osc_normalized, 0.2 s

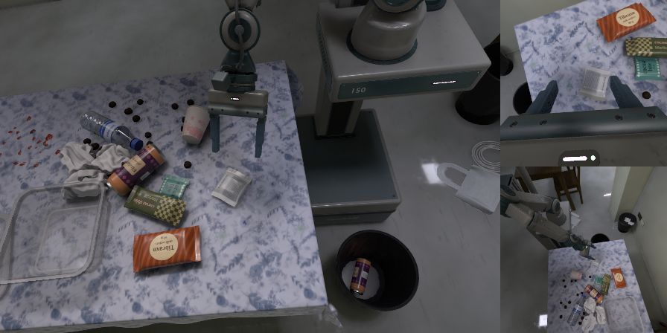R 343 -360 884, 62 -15 -77, -23 -97 0, 81. Camera 678 -283 1397, -49 -8 -87, 2 99 -11

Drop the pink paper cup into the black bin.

[-0.239, -0.174, -0.003, 0.000, 0.000, 0.000, -0.47]
